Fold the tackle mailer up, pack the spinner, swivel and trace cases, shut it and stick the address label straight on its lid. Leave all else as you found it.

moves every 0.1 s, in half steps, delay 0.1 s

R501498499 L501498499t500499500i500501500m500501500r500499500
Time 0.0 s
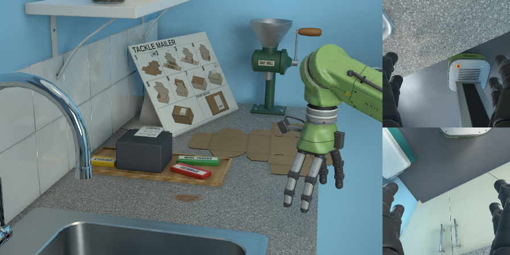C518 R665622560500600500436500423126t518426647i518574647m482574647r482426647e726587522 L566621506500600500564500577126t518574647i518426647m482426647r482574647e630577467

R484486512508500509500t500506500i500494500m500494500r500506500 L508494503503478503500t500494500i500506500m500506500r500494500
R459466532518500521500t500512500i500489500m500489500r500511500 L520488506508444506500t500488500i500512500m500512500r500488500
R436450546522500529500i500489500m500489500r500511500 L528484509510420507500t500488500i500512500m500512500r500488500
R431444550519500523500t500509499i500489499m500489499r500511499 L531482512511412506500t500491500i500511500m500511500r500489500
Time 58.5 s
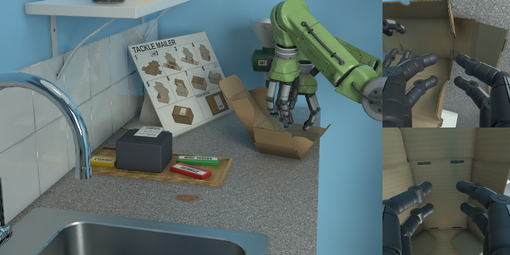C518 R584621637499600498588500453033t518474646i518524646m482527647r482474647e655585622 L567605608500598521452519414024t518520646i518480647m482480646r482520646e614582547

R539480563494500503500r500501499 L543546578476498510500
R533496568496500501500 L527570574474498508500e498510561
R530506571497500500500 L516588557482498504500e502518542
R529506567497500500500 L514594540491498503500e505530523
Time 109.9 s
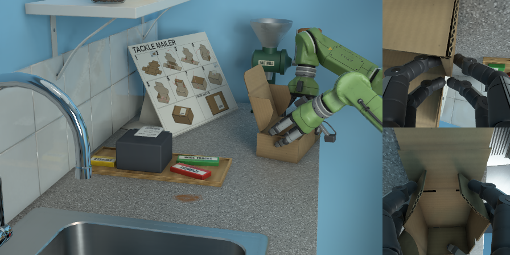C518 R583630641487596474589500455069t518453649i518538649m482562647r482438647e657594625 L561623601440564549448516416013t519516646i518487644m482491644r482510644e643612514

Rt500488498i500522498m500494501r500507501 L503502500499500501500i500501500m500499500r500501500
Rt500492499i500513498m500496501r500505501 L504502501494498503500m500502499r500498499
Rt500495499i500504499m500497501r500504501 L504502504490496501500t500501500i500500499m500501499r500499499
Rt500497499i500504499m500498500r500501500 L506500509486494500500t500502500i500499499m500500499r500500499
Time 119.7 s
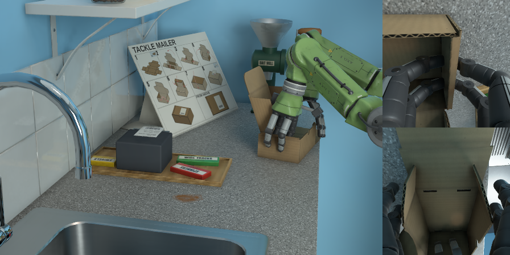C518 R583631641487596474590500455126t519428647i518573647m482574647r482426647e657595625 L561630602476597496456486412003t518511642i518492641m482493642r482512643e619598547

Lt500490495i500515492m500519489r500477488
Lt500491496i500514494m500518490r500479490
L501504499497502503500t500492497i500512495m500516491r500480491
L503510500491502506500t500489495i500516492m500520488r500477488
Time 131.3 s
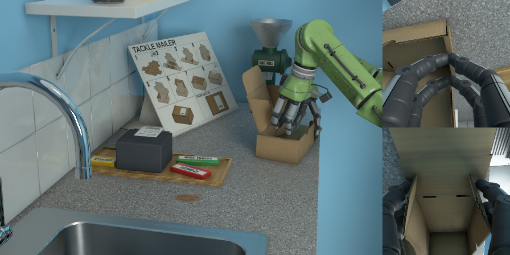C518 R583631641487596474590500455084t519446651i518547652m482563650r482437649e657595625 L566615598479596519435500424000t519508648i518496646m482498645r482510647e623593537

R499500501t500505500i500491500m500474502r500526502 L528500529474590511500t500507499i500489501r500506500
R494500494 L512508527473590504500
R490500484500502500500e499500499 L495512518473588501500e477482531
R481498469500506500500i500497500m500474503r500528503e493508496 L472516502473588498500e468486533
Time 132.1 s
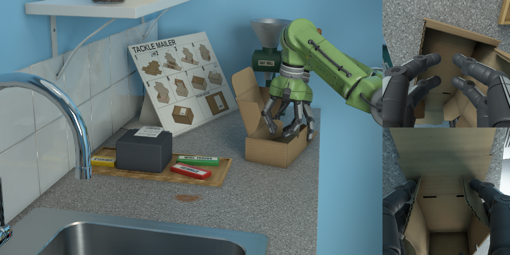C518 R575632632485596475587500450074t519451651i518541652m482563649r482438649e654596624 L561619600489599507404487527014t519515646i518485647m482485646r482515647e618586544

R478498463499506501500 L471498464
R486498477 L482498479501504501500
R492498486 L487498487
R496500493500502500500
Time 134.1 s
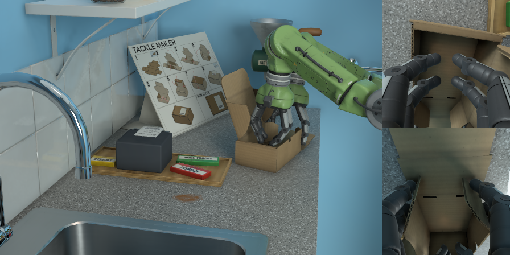C518 R571631624484596476584500446074t519450652i518541652m482563649r482437649e651598623 L554624594493600505411491545014t519515646i518485647m482485646r482515647e614587543

R511472509503500497500t500498500i500503501m500502501r500498501 L497554503494508491500
R515460519504500499500t500497500i500503501m500502500r500498500 L501546501499502496500
R518452521504500499500t500487499i500516500m500509497r500491497 L501534499
R518452521504502499500t500489498i500522494m500504497r500496497e506456503 L501522499500500500500e500512500
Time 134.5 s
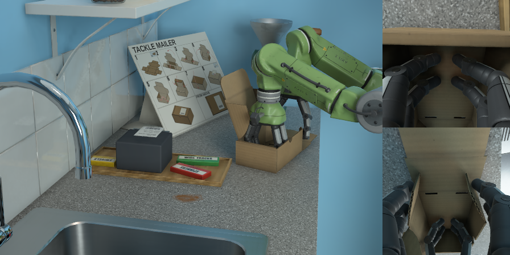C518 R573626626486596478584500446081t519448651i518544653m482566650r482434650e651595623 L553636595500600500416500554014t519515646i518485647m482485646r482515647e611589546

R517464514503512497500t500499495i500520493m500501497r500499497 L503524497e500518500
R514478506503524497500t500502496i500514494r500503499 Le501516499
R514488500501534499500t500503497i500504497m500496500r500504500 Lt499501501i500500501
R516486496500540500500t500502499i500498499m500495500r500505500 Lm500500501
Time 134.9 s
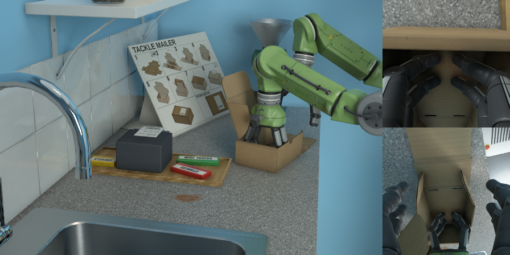C518 R577618629485597481579501439107t519442648i518565648m482568647r482432647e653589623 L553636595499600501416499554014t519515646i518485646m482485646r482515646e610590546

R520488492500546500500t500501500m500494500r500505500 Lt500499500i500503500m500503500r500497500
R521488493499548499500t500499500i500496500m500495500r500505500e530506491 Lt500495499i500508498m500508498r500492498
R520490492497546500500t500499500i500496500m500495500r500504500e528504492 Lt500493497i500511496m500512496r500488496
R517492492497544500500i500496500m500495500r500505500e526504492 Lm500510496r500490496
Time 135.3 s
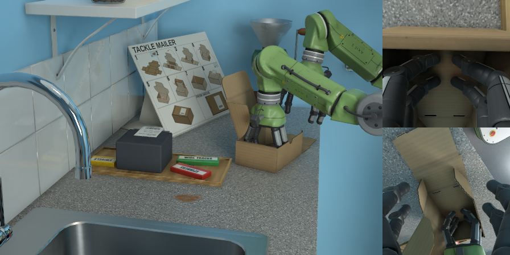C518 R581615628479597487556501417104t519443647i518563647m482562647r482438647e659592621 L553636595499600501416499554013t519514646i518485646m482486646r482513646e610590546

R517498489496540499500i500496500m500495500r500505500e524506493 Lt500496499i500504499m500504499r500497499
R519498488494538500500t500502500i500496500m500495500r500505500e526500492 Lt500507504i500491504m500491504r500510504
R517500486494536500500i500495500m500495500r500505500e526500492 Lt500510505i500491504m500491504r500510504
R517500486494536500500t500503500m500495500r500505500e524502493 Lt500511506i500490504
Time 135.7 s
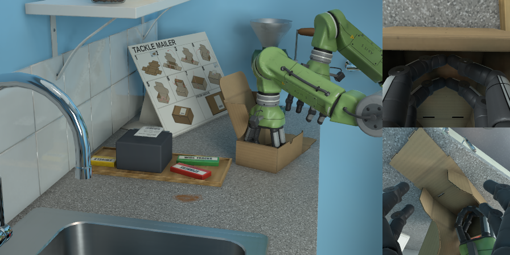C518 R584614626476597491530498405100t519442647i518558647m482557647r482443647e664593619 L553637596499600501416499554000t518508643i518493643m482493643r482506643e610591546

R516502488493536498500i500495500m500495500r500505500 Lt500512505i500490503m500491503r500509503
R516502488493538498500t500503500i500495500m500495500r500505500 Lt500512505i500490504m500491504r500509504
R513504487493538498500t500503500i500495500m500495500r500505500e524506496 Lt500513505i500490504m500491504r500509504
R513504487492536500500t500504500i500495500m500495500r500505500e526502495 Lt500514505i500490504m500490504r500509504
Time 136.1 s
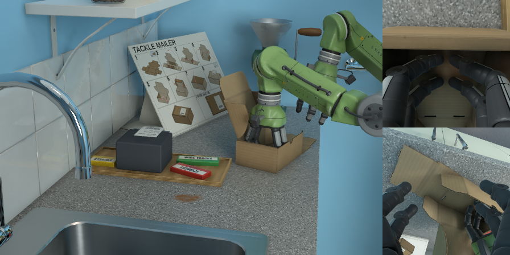C518 R589615623474596494500493400090t519446647i518552647m482550646r482449647e670594618 L553637595499600501416499554006t518511645i518489645m482489645r482511645e611591546

R514504486493536501500t500504500i500495500m500495500r500505500e521510496 Lt500514505i500490504m500490504r500510504e501506499
R514504486493536501500t500504500i500495500m500495500r500505500e517516497 Lt500513504i500490503m500490503r500510503e501506499
R513506487492536500500t500504500i500495500m500495500r500505500 Lm500490503
R512506486490536501500t500504500i500495500m500495500r500505500 Lt500511503i500491503
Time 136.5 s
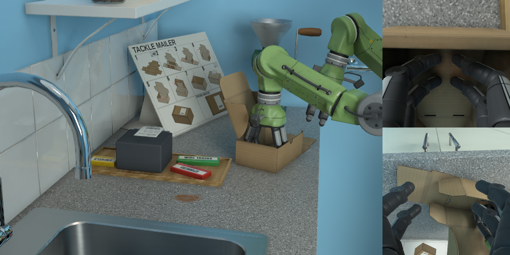C518 R591615621471596496477489403081t519450647i518547647m482546646r482454647e673596618 L553636595499600501416499554014t519515647i518485646m482486646r482515647e611590546

R512506486490536501500t500504500i500495500m500495500r500505500
R512506486490534501500t500504500i500495500m500495500r500505500 Lr500505501
R507504490494522500500t500504500i500495500m500495500r500505500 Lt500507502i500494502
Rt500504500i500495500m500495500r500505500 Li500495502m500494502r500504501
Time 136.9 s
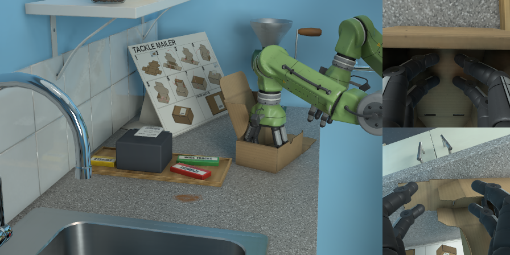C518 R594616618469595497454482413071t519455647i518542647m482540646r482460647e677600618 L553636595499600501416499554019t519518648i518483647m482483647r482518647e611590546

R497502500t500505500i500495500m500495500r500505500 Lt500506502
Rt500505500i500495500m500495500r500505500 Lt499505502m500495502r500502501
Rt500505500i500495500m500495500r500505500 Lt499505501i500496502
Rt500505500i500495500m500495500r500505500 Lt499504501r500501501
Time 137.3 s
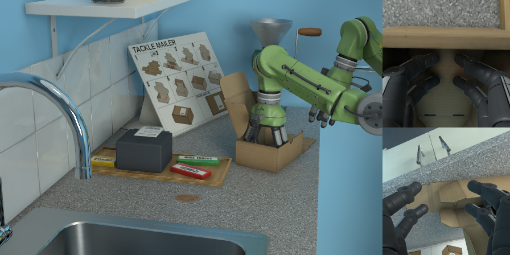C518 R595616617469595497451481415058t519461647i518536647m482534646r482466647e677600618 L553636595499600501416499554019t519518648i518483647m482483647r482518647e610590546

Rt500505500i500495500m500495500r500505500 Lm500496502
Rt500505500i500495500m500495500r500505500 Lt500502501i500497502r500500501
Rt500505500i500495500m500495500r500505500
Rt500505500i500495500m500495500r500505500 Lt500501501r500499500
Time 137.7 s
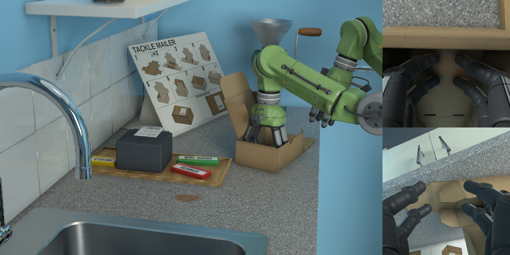C518 R595616617469595497451481415047t519467647i518530647m482528647r482471647e677600618 L553636595499600501416499554020t518519647i518483647m482483647r482518647e610590546

Rt500505500i500495500m500495500r500505500 Li500498502m500497502
Rt500505500i500495500m500495500r500505500 Lt500500501r500498500
Rt500505500i500495500m500495500r500505500 Lt500499500i500499501m500498501
Rt500505500i500495500m500495500r500505500
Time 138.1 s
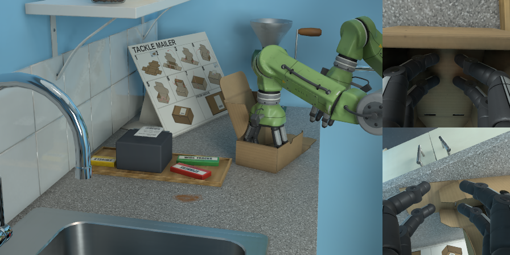C518 R595616617469595497451481415037t519472647i518525647m482524647r482476647e677600618 L553636595499600501416499554020t518518648i518483647m482483647r482518647e610590546

Rt500505500i500495500m500495500r500505500 Lr500498499
Rt500505500i500495500m500495500r500505500 Lt500498499i500500501
Rt500505500i500495500m500495500r500505500 Lm500499501r500498499
Rt500505500i500495500m500495500r500505500 Lt500497499i500501501r500499500
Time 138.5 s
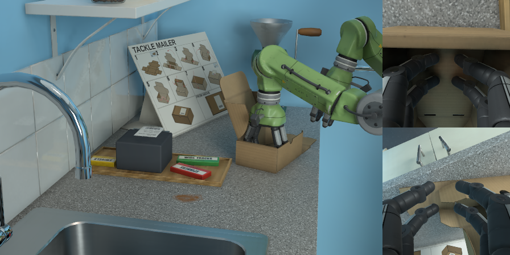C518 R595616617469595497451481415025t519478647i518520647m482518647r482482647e677600618 L553636595499600501416499554020t518518647i518483647m482483647r482516647e610590546

Rt500505500i500495500m500495500r500505500 Lt500496499m500499501
Rt500505500i500495500m500495500r500505500 Lm500499501
Rt500505500i500495500m500495500r500505500 Li500501501
Rt500505500i500495500m500495500r500505500
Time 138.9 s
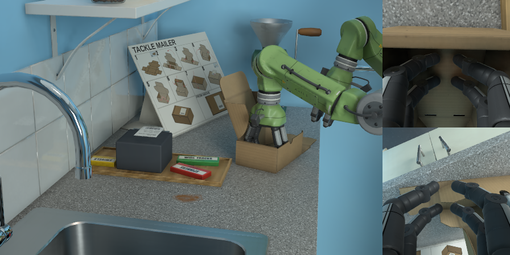C518 R595616617469595497451481415014t519484647i518514647m482512647r482487647e677600618 L553636595500600500416500554015t518515646i518484646m482484646r482515646e610590546

Rt500505500i500495500m500495500r500505500 Lt500501500
Rt500505500i500494500m500495500r500505500
R499506501t500505500i500494500m500496500r500505500
R499542504499500499500t500505500
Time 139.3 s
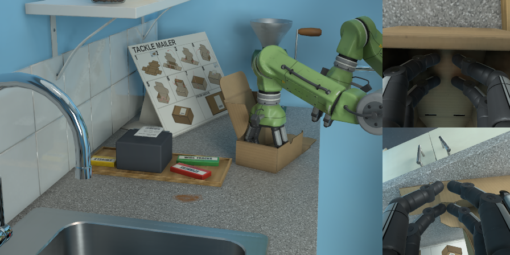C518 R595616617469595497451481415001t519491647i518508647m482507647r482493647e677600618 L553636595500600500416500554015t518515646i518484646m482484646r482515646e610590546

R497580508t500504498i500494497m500493497r500507497 Li500501502m500499502
R483580517t500511495i500484492m500482492r500517492
R467556524497498500500t500507497i500490495m500489495r500511495 Li500501502
R446528533t500504499i500494498m500493497r500507497
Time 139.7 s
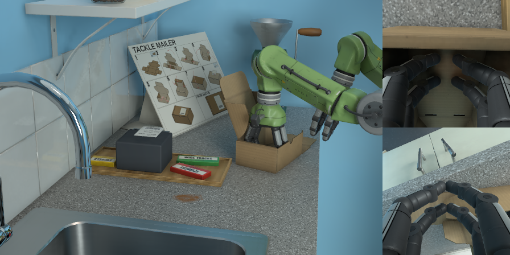C518 R594628619470595496451481415000t519494646i518505647m482506647r482494647e679607617 L553636595500600500416500554015t518516646i518484647m482485647r482516647e610590546

R432514539499500501500t500503499m500494497
R425506534494500503500r500506497
R429506522490498504500t500503498i500494497m500494497
R435506493480496505500
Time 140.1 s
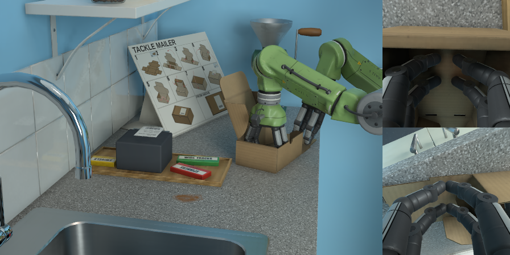C518 R580633626469595492452477415000t519493647i518506647m482506647r482494647e665609619 L553636595500600500416500554014t518516646i518485647m482485647r482516647e610590546

R442506469472494505500i500495497m500495497r500506497e462498509
R455504457470494507500e477500505 Lm500497501
R471504453474496508500i500496498
R488506456482498507500t500503498 Li500500501
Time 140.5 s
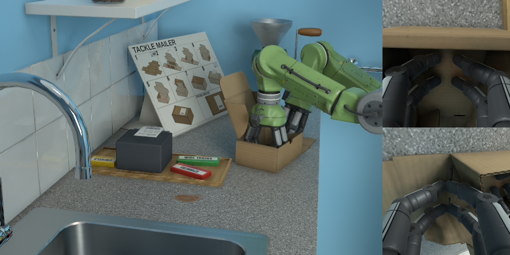C518 R571633621466591476456463418000t519493647i518505646m482506647r482494647e659608621 L553636595500600500416500554015t518516646i518485647m482485647r482515647e610589546

R501504463489498505500
R503502477m500495498r500505498
R502498493i500496498
R497472506501500501500t500503499
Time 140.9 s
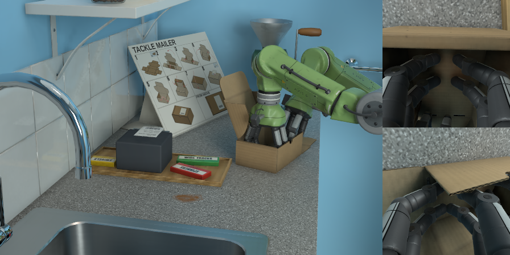C518 R570634613463587468459454422000t519493646i518505646m482506646r482494647e661610620 L553636595500600500416500554015t518516646i518484646m482485646r482515646e610590547

R494444517504500501500
R498426530509502494500r500504498
R506428544514502486500
R518452558519504476500m500496498 Lr500500501
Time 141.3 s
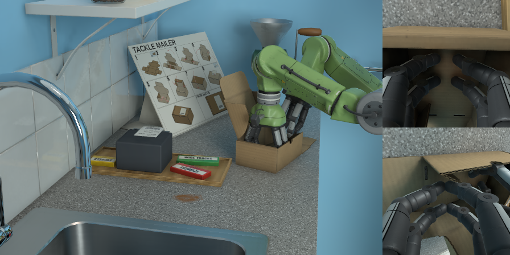C518 R570624616464588470458456421000t519492646i518505646m482506646r482494647e657607621 L553636595500600500416500554015t518516646i518484646m482485646r482515646e610590547

R520478570523504469500
R482500582519504468500t500502499e447424520 Lt500500501r500501501e504514496
R431512589510502473500
R410528579504502485500r500504498e406454538 Le504514496
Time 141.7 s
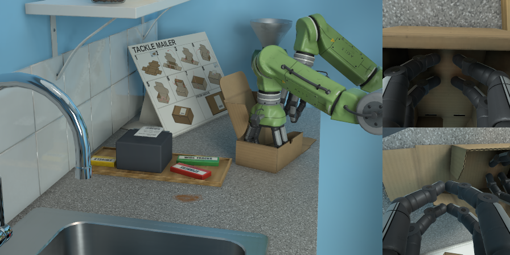C518 R572618630480597483450475417000t519493646i518505646m482506646r482494647e649594624 L553636595500600500416500554015t518516646i518485646m482485646r482515647e610590547

R421546560
R454562530 Lt500501500
R486570508501500501500i500497499
R524554482 Li500502501
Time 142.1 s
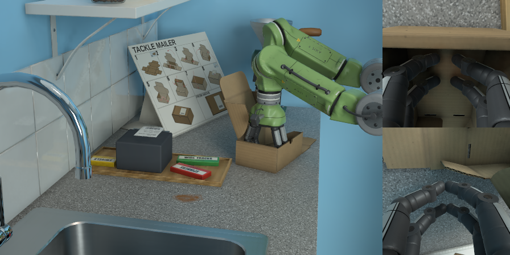C518 R557626643488598485448480417000t519492646i518505646m482506646r482494646e634589630 L553636595500600500416500554015t518514647i518483647m482484647r482514647e610590547

R554526464499500501500
R569506453497500503500 Lr500503500
R564500449496500504500
R542500443493498510500i500497498
